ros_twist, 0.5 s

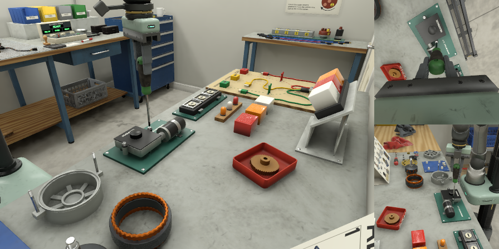R 330 417 232, 0 0 -100, -94 34 0, 31. Base. Camera 784 -43 415, -50 72 -48, 82 57 0

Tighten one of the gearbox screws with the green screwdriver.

twist: {linear: {x: 0.005, y: 0.001, z: 0.000}, angular: {x: 0.00, y: -0.01, z: 2.14}}
gripper: {position: 0.022}
cmd_vel: {linear: {x: 0.000, y: 0.000}, angular: {z: 0.000}}
